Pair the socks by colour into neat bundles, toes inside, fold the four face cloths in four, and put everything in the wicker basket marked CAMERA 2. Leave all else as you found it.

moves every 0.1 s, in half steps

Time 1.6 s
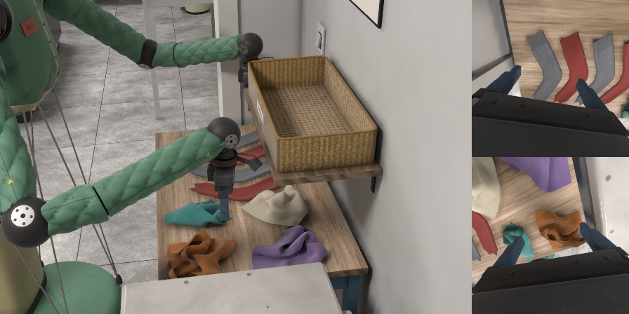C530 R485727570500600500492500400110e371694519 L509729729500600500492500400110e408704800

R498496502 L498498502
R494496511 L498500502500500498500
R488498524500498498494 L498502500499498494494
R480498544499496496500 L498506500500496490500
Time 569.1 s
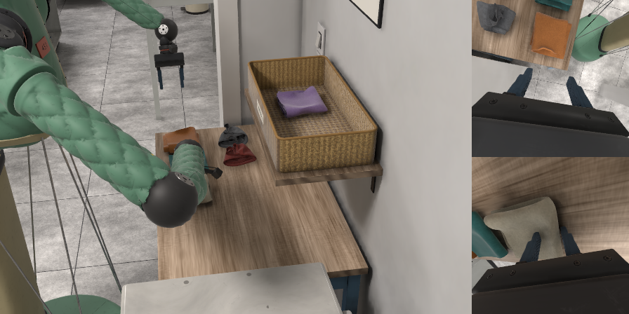C530 R456767634497596529510529405040e455671500 L435727763505591458401500489068e328614822

R498500508514500502492
R498502508520500502500
R498502508522500502494
R498502510526500502500e480508480
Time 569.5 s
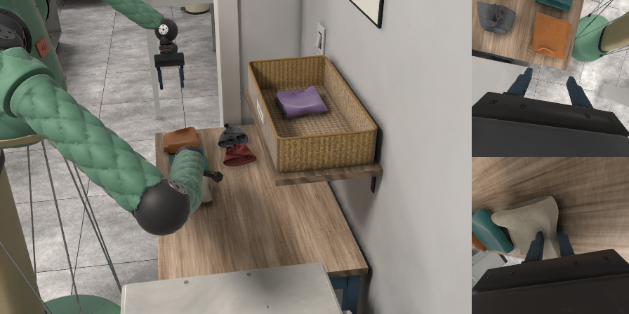C530 R456767636495591541510542410026e451672496 L435727763505591458401500489068e328614822

R498502510530500502490e480508480
R496506510528500502500
R496504508522500502500
R496506508514500502492
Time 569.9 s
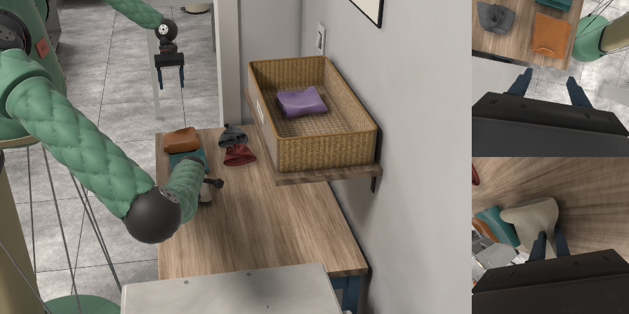C530 R456766637494583556509556418013e447673491 L435727763505591458401500489068e328614822

R496506508
hold
hold
R496504502502500500493
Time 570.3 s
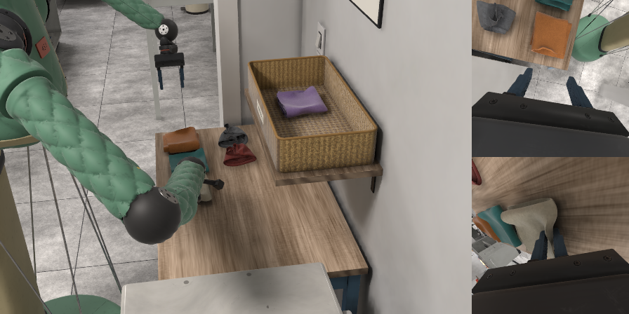C530 R456767638494582557509557418010e447673490 L435727764505591458401500489068e328614822

R496502502
R496502500500500500495
R496500500500500500495
R496502500500500500495
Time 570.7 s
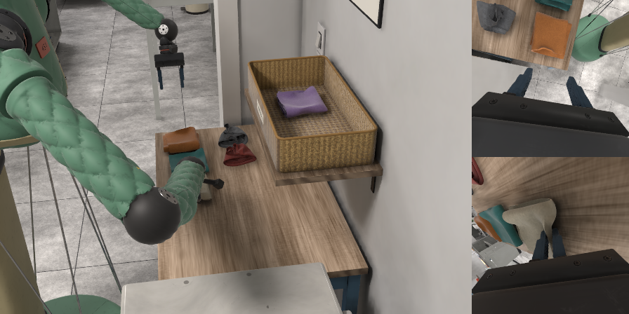C530 R456766638494582557509558419009e446673490 L435727764505591458401500489068e328614822

hold
hold
R496498500
R496490500
R496482500
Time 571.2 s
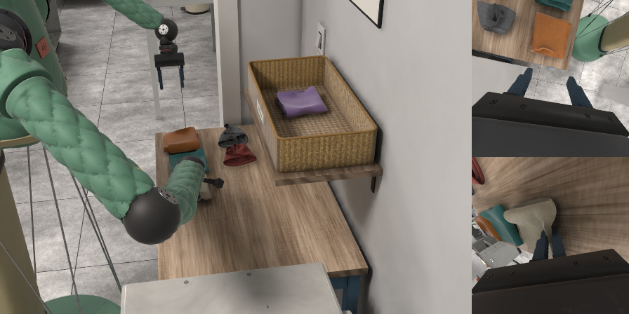C530 R456765638494582557509558419009e446673490 L435727764505591458401500489068e328614822

R496472502
R498464504
R498460504500500500500
R498456506498500500500e518480508
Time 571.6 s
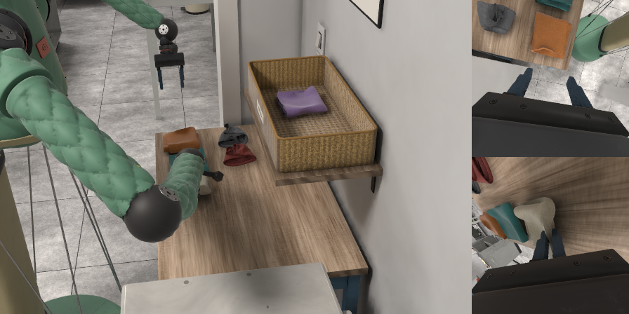C530 R455759639494582557509557418009e447671489 L435727764505591458401500489068e328614822

R500452508e522476510
R502450508498500500500
R502446508498500500500
R502444506496500500500
